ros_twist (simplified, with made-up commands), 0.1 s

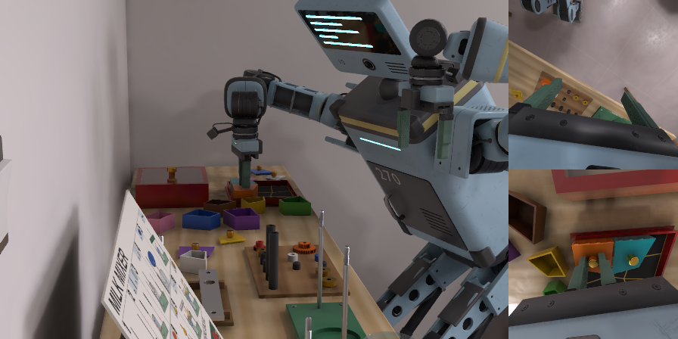R 426 -266 58, 0 0 -100, -19 -98 0, 21. L 345 366 258, 0 0 -100, 0 100 0, 110. Base. Camera 1279 1537 537, -43 -88 -22, -90 44 1

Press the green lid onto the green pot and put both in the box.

right_twist: {linear: {x: 0.000, y: 0.000, z: 0.000}, angular: {x: 0.00, y: 0.00, z: 0.00}}
right_gripper: {position: 0.030}
left_twist: {linear: {x: 0.000, y: 0.000, z: 0.000}, angular: {x: 0.00, y: 0.00, z: 0.00}}
left_gripper: {position: 0.110}
cmd_vel: {linear: {x: 0.000, y: 0.000}, angular: {z: 0.00}}
